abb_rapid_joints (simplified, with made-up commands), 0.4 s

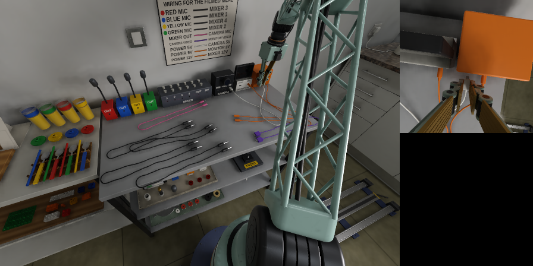R joints 37 47 76 2 55 -37, 789 -552 62, 5 0 -100, -2 -100 0, 14. Torso joints 29. Base. Head -22 47. Camera 53 180 607, 63 -25 -74, -37 -93 0
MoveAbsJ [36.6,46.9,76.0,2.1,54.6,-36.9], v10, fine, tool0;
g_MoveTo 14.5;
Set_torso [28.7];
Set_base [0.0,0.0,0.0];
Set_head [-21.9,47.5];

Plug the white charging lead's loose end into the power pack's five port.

MoveAbsJ [36.6,46.9,76.2,2.3,54.1,-37.0], v10, fine, tool0;
g_MoveTo 0.0;
Set_base [0.1,0.1,0.0];
